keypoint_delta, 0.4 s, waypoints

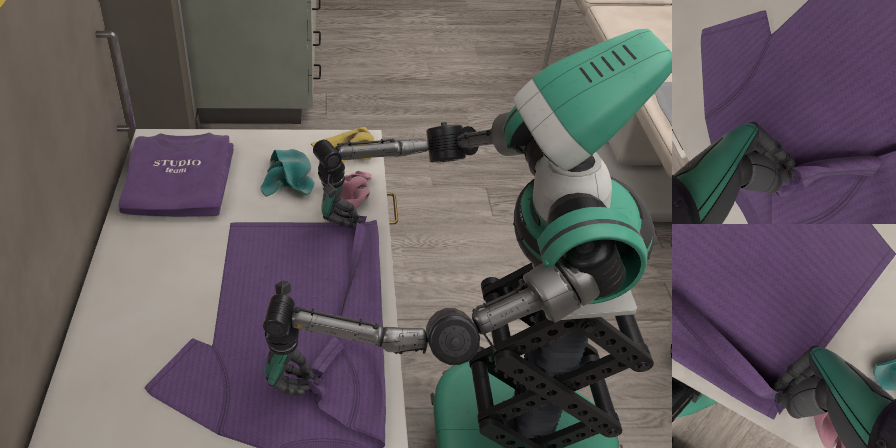R 60 1305 1460, 74 67 1, -67 74 0, 0, tips 13 40 124, 21 51 126, 1 51 125, -13 47 121, -28 49 109. L -54 1300 965, 65 76 1, 76 -65 0, 0, tips 15 -38 125, 22 -50 126, 4 -49 126, -12 -47 122, -28 -49 109. Base. Camera 2139, 1 67 74, 100 -1 0

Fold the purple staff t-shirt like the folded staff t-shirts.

R495501500501499500501499500t508540477i498476488m503488494r500500500l500501500 L496501501502499498495504498t507457475i495525486m501513493r500500500l501499500
